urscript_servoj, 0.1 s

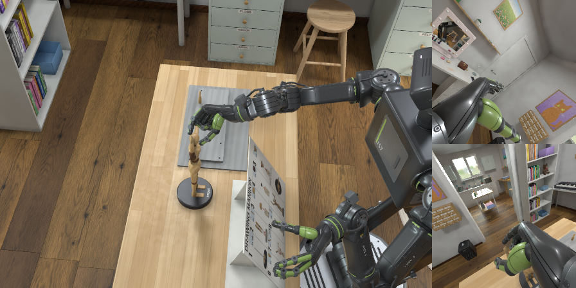R joints 79 10 -42 82 11 -98 108, 679 -96 430, 67 39 -64, 51 -86 1, 20, tips 15 22 124, 15 71 125, 7 44 74, -10 40 66, -21 39 59. L joints 43 26 -9 127 -14 -83 113, 556 305 485, 98 -22 2, -22 -97 -9, 96, tips 15 12 123, 21 -106 124, 4 -106 125, -13 -107 122, -28 -104 102. Torso joints 476. Base. Camera 839 824 1599, -14 -60 -79, -98 20 3
servoj([1.3816, 0.1827, -0.7266, 1.4364, 0.1935, -1.7152, 1.8837]) # right
rq_move(202) # right
set_thumb([0.015, 0.022, 0.124]) # right
set_index([0.015, 0.071, 0.125]) # right
set_middle([0.007, 0.044, 0.074]) # right
set_ring([-0.010, 0.040, 0.066]) # right
set_little([-0.021, 0.039, 0.059]) # right
servoj([0.7587, 0.4482, -0.1654, 2.2212, -0.2403, -1.4461, 1.9730]) # left
rq_move(0) # left
set_thumb([0.015, 0.012, 0.123]) # left
set_index([0.021, -0.106, 0.124]) # left
set_middle([0.004, -0.106, 0.125]) # left
set_ring([-0.013, -0.107, 0.122]) # left
set_little([-0.028, -0.104, 0.102]) # left
set_torso([0.476])
set_base([0.000, 0.000, 0.0000])

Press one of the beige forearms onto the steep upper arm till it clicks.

servoj([1.3778, 0.1744, -0.7304, 1.4505, 0.1876, -1.7317, 1.8921]) # right
set_index([0.015, 0.072, 0.125]) # right
set_middle([0.006, 0.044, 0.074]) # right
set_ring([-0.010, 0.041, 0.066]) # right
set_base([0.000, 0.000, -0.0004])
